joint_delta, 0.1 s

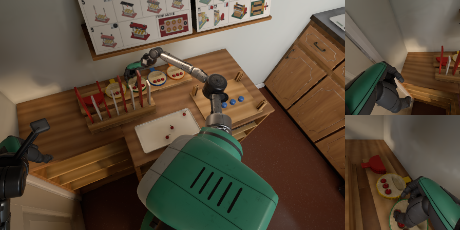R joints 100 71 -82 73 115 -59 -6, 619 -400 78, -7 41 -91, 99 15 -1, 23, tips 15 21 124, 15 73 125, 7 44 74, -10 40 66, -22 39 60. L joints 132 44 -64 94 93 -99 60, 499 127 402, 0 -29 -96, -100 0 0, 23, tips 14 -20 124, 15 -73 125, 6 -43 74, -10 -40 66, -22 -39 59. Torso joints 154. Base. Camera 151 129 923, 18 -48 -86, -87 -49 9

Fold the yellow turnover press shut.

R504468506479470506428501t500500500i500500500m500500500r500500500l500500500 L500500500500500500500501t500500500m500500500r500500500l500500500 B500500500
